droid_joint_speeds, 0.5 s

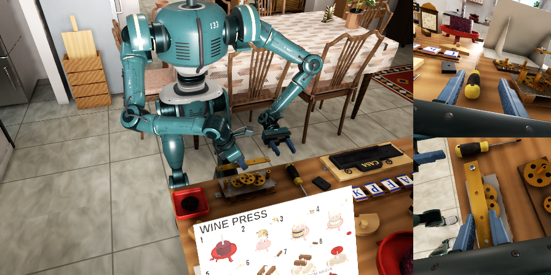R joints 49 12 -56 82 -116 78 -37, 483 56 131, 1 51 -86, 100 -2 0, 24. L joints 41 58 -114 105 -67 -79 -44, 406 274 70, 100 -6 -7, -6 -100 0, 57. Torso joints 439. Base. Camera 1154 -261 816, -76 21 -61, 28 96 -1

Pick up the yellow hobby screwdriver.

[-0.06, -0.11, -0.01, -0.23, -0.05, -0.12, -0.16, 0.99, -0.12, -0.19, 0.02, -0.39, -0.04, -0.03, 0.21, 0.49, 0.000, 0.000, 0.000, 0.000]
